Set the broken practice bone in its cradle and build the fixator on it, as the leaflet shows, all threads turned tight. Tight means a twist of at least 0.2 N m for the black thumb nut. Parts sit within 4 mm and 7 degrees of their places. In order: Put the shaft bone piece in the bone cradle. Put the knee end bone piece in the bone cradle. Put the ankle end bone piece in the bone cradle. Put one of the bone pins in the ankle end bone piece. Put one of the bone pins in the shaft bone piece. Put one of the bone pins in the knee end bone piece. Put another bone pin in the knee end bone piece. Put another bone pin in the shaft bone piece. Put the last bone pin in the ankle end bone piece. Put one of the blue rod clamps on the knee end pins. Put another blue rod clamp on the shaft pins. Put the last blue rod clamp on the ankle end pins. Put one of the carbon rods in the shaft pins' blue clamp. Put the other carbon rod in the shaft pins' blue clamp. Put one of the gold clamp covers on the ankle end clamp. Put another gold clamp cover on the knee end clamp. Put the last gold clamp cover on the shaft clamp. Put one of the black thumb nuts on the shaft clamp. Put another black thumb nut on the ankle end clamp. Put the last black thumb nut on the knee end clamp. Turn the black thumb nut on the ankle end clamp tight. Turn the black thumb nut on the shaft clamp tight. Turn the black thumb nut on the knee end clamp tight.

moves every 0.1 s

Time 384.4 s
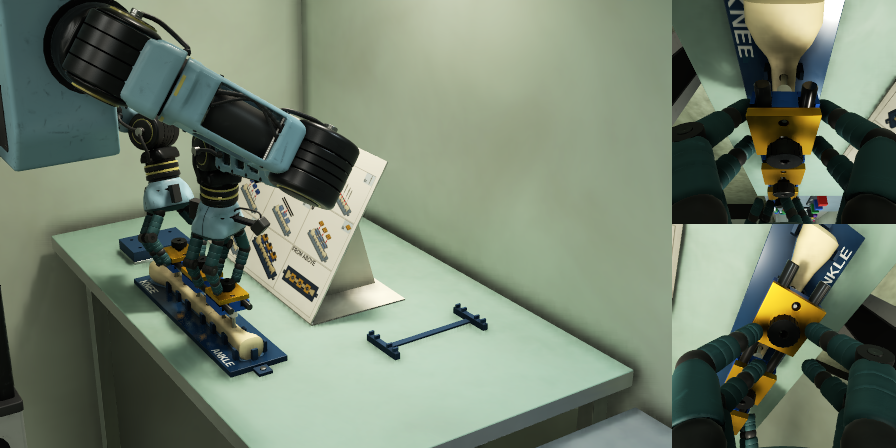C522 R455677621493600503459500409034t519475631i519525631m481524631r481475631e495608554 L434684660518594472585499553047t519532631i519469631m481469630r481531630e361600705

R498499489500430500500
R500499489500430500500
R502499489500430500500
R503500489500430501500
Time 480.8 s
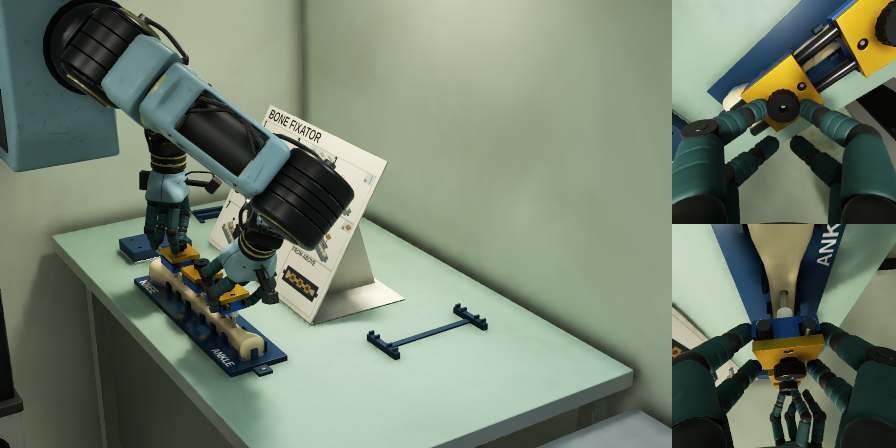C522 R460683619464580547415493448049t518469631i519534631m481529631r481471631e493608524 L429678660492600501477500403021t519518631i519481631m481488629r481513629e386590710

Ri499494500 L504500510500573500500
Rt500502499i499494499 L507500508500573500500t500496499i500507498m500499500r500501500
Ri499495499m500501500 L508500507501573500500t500495499i500508498m500501500r500499500e515486500
Ri499495499r500499500 L509500505501573500500t500493498i500511496m500503499r500497499
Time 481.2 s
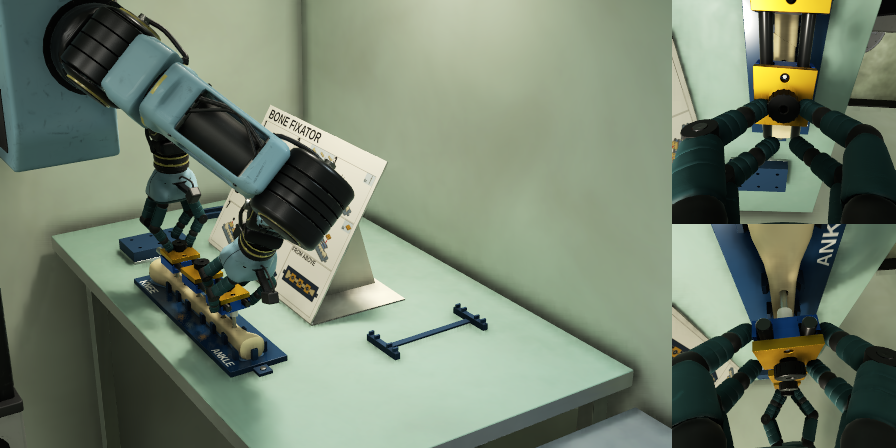C522 R460683619464580547415493448049t518469631i519534631m481529631r481471631e493608524 L432678663496600507412500452021t519518631i519481631m481489629r481512629e390586710

Ri499495499r500500499 L510500503500573500500m500504499
Rt500504500i499492499m499498500r500503500 L510500500500573500500i500511497m500502499r500498499
Rt500505499i499490498m499496499r500505499 L510500498500572500500t500494498i500509497m500499500r500501500
Rt500506499i499489498m499495499r500506499 L509500497501565500500t500495499i500508498r500502501
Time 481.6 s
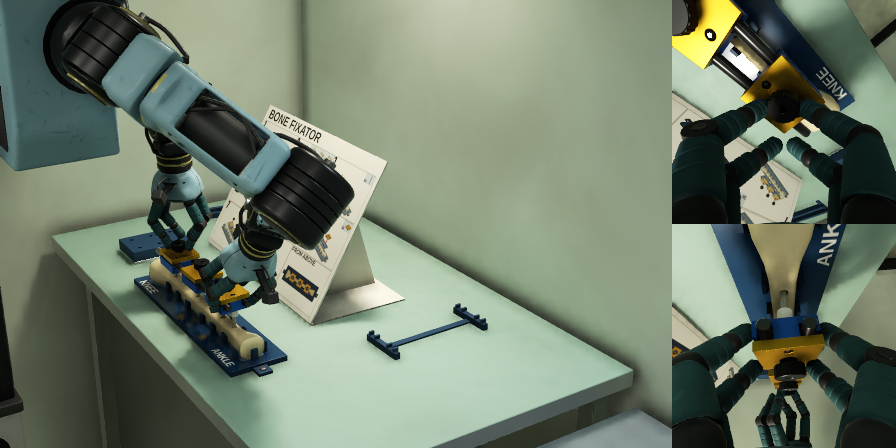C522 R460683619464580547415493447048t518470631i519534631m481528631r481472631e493608524 L436678663503600507406500534021t519518631i519481631m481491628r481511628e394581710

Rt500505499i499490498m499496499r500504499 L507500497501554500500m500497501r500503501
Rt500504500i499492499m499498500r500502500 L504499497500535500500
Rt500503500i499493499m499499500r500501500 L502500498500518500500i500508498
Ri499493500m499499500 L500500499t500496499i500507498
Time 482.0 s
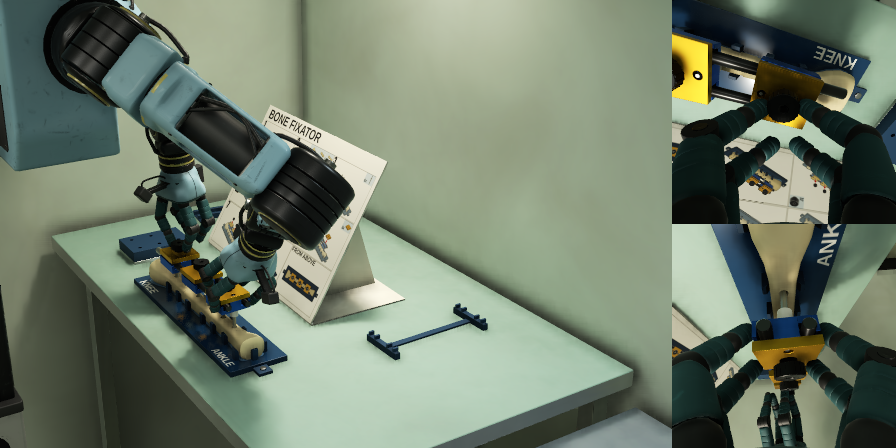C522 R460683619464580547415493448048t518469631i519534631m481528630r481472631e493608524 L437678663505600506426500568021t519518631i519481631m481489629r481513629e397578709

Rt500502500i499494500m499500500r500501500
Ri499494500r500501500 Lm500499501r500501501
Ri499494499m499500500r500499500
Ri499494499 Lt500498499i500503499
Ri499494500 L499499499t500499500i500499500m500501499r500499499
Ri499494499m499500500r500501499 Lt500502500i500498500m500499499r500501499
Rt500504499i499493499m499499500r500502499 Lt500504500i500496500m500496500r500504500
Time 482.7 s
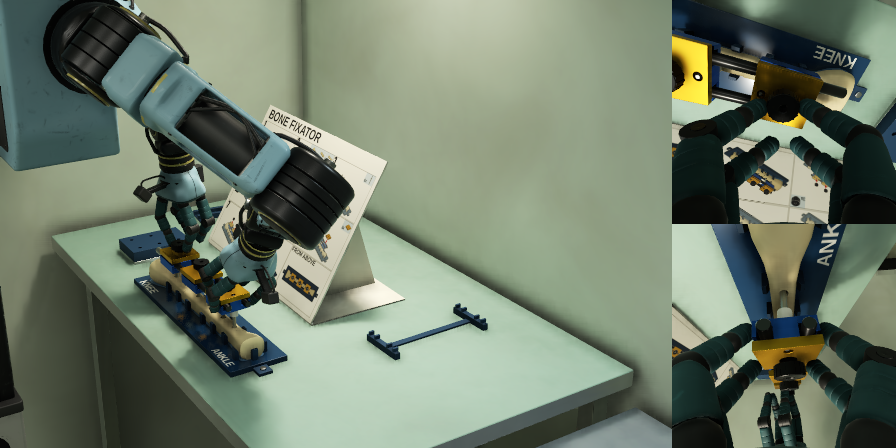C522 R460683619464580547415493448049t518469631i519534631m481528630r481471630e493608524 L437678663505600506426500568024t519519631i519479631m481488629r481514629e397578709

Ri499493499m499499500r500503500 L499499500500493500500t500507500i500494500m500491501r500508501
Ri499493499m499499500 L497499501500481500500i500496500m500490502r500508502
Ri499492499m499499500 L494499502500464500500t500503500i500498500r500507502
Ri499492499m499499500 L491499503500447500500m500494501r500505501e492508501
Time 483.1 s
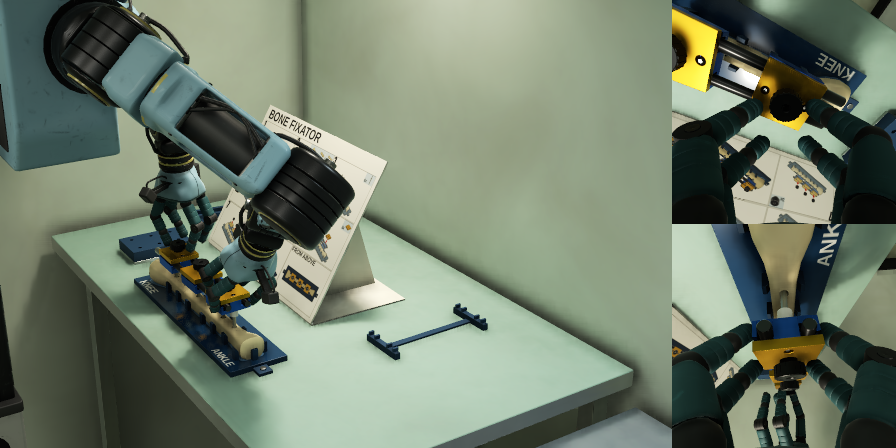C522 R460683619464580547415493448048t518469631i519534631m481529630r481472631e493608524 L436677663504600507412500547034t519525631i519475631m481478631r481522631e396580709

Rt500503500i499493499m499499500r500501500 L490498502500435500500t500499500e488511502
Ri499493499m499499500 L489499500500429500500r500502500e488513501
Rt500502500i499494499m499500500 L488499498500427500500e487515500
Ri499494500r500500499 L489500496500427500500
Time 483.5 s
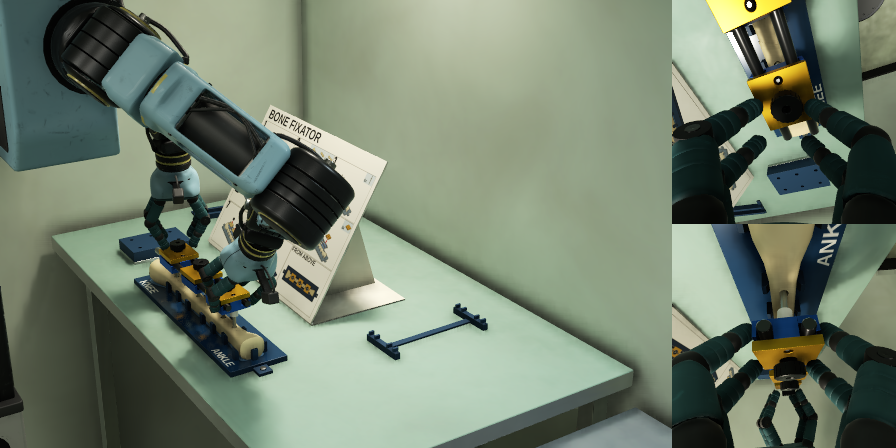C522 R460683619464580547415493448049t518469631i519534631m481529630r481472631e493608524 L433677663497600507405500469033t519524631i519475631m481476631r481524631e392584710

Ri499494500 L490500495500427500500
Ri499494500 L491500493500427500500
Rt500503499i499493499r500501500 L493499491500427500500
Rt500504499i499492499m499498500r500503500 L494499489500427500500
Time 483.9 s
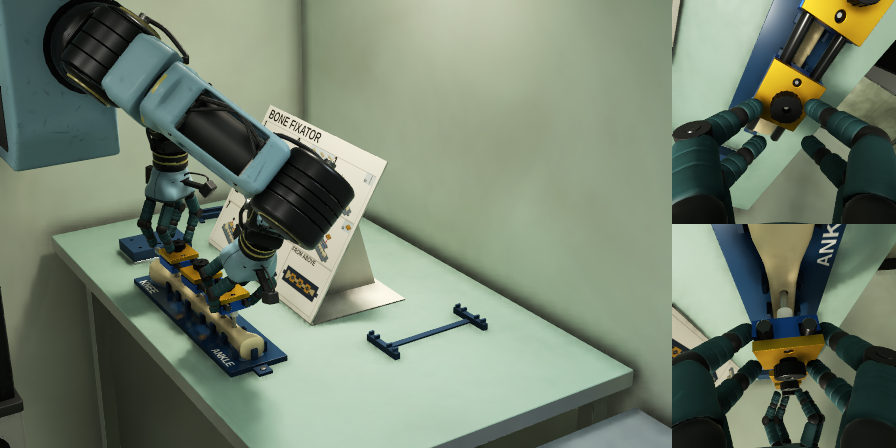C522 R460683619464580547415493448049t518469631i519534632m481529630r481472630e493608524 L430677661493600503460499408033t519524631i519475631m481476631r481524631e387588710

Ri499492498m499498500 L497500488500427500500e492511498
Ri499491499m499497500r500503500 L499500489500427500500e493509498
Ri499491499m499498500 L501500489500427500500
Ri499492499m499498500r500502500 L504499490500427500500
